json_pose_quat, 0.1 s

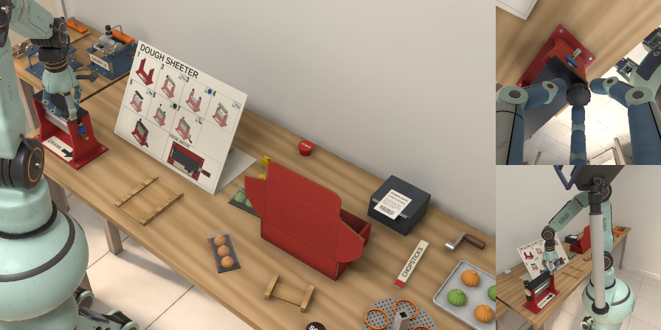R 255 132 1031, 0 0 -100, -99 -11 0, 33, tips 0 -25 146, 21 12 146, -22 12 147. Base. Camera -561 -1027 2076, 60 41 -69, 56 -83 0
{"arm": {"position": [0.255, 0.132, 1.031], "rotation": [0.001, 0.744, -0.668, -0.001], "gripper": 0.033, "thumb": [0.000, -0.025, 0.146], "index": [0.021, 0.012, 0.146], "middle": [-0.022, 0.012, 0.147]}, "base": [0.000, 0.000, 0.000]}

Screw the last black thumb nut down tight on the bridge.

{"arm": {"position": [0.254, 0.132, 1.031], "rotation": [0.001, 0.751, -0.660, -0.001], "gripper": 0.034, "middle": [-0.021, 0.012, 0.147]}}
